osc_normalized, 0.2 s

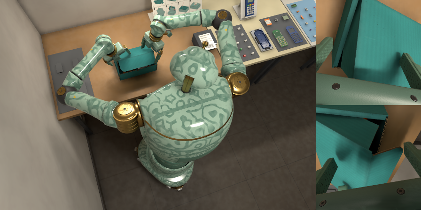R 474 18 950, -8 26 -96, -94 -35 -2, 110. L 507 181 930, 16 -31 -94, 16 -93 33, 110. Base. Camera -213 252 2046, 32 -15 -93, -32 -95 4

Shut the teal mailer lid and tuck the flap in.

[0.007, 0.040, -0.010, -0.046, 0.082, -0.184, -1.00, 0.000, 0.000, 0.000, 0.000, 0.000, 0.000, -1.00, 0.000, 0.000, 0.000]
